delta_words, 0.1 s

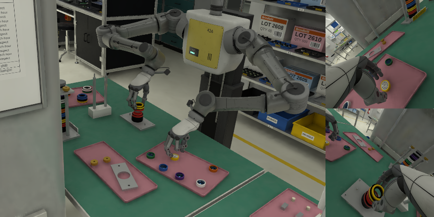R -55 659 1416, 0 100 0, -67 0 -74, 46, tips 13 19 134, 26 81 136, 6 81 135, -11 46 60. L 118 714 1122, 0 100 0, 82 0 58, 44, tips 14 -20 134, 26 -81 136, 7 -80 135, -11 -43 71. Base. Camera 755, 4 43 90, 100 -9 0

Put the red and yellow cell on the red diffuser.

R right 0 close 15t500515497i498492499m500494498r500499501 L left 1 away 1 tipaway 0 open 1t500500500i500500500m500500500r500500499 B500500500
